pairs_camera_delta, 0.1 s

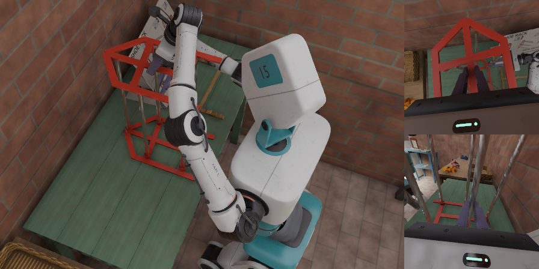R -172 -154 1596, -35 91 -22, -93 -32 17, 15. L -154 -210 1286, -45 38 81, 33 -77 55, 21. Base. Camera 1424, 5 -57 -82

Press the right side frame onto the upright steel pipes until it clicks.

R: rotation rx=+0.1 ry=-0.1 rz=+0.0 grip=-15 | L: position x=+8 y=-16 z=+21 rotation rx=+0.3 ry=+0.1 rz=+0.9 grip=-21 | base forward=+0 left=+0 turn_left=+0.0
